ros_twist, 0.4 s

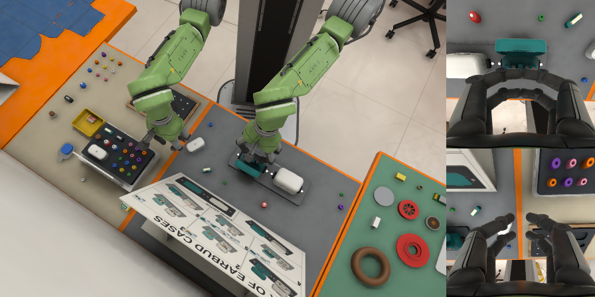R 445 -282 87, 0 0 -100, -43 -90 0, 18, tips 18 -17 146, 18 17 146, -18 16 147, -18 -17 147. L 453 -39 73, 8 -4 -100, -43 -90 0, 0, tips 18 8 129, 18 -5 128, -18 -6 128, -18 7 128. Base. Camera 741 -102 853, -35 -4 -94, -11 99 0

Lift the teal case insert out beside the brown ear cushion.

right_twist: {linear: {x: -0.002, y: 0.001, z: 0.002}, angular: {x: 0.00, y: 0.00, z: 0.00}}
right_gripper: {position: 0.017}
right_thumb: {thumb_x: 0.000, thumb_y: 0.000, thumb_z: 0.000}
right_index: {index_x: 0.000, index_y: 0.000, index_z: 0.000}
right_middle: {middle_x: 0.000, middle_y: 0.000, middle_z: 0.000}
right_ring: {ring_x: 0.000, ring_y: 0.000, ring_z: 0.000}
left_twist: {linear: {x: -0.042, y: 0.021, z: -0.051}, angular: {x: -0.23, y: -0.45, z: 0.00}}
left_gripper: {position: 0.019}
left_thumb: {thumb_x: 0.000, thumb_y: 0.022, thumb_z: 0.003}
left_index: {index_x: 0.000, index_y: -0.029, index_z: 0.006}
left_middle: {middle_x: 0.000, middle_y: -0.027, middle_z: 0.006}
left_ring: {ring_x: 0.000, ring_y: 0.025, ring_z: 0.006}
cmd_vel: {linear: {x: 0.000, y: 0.000}, angular: {z: 0.000}}
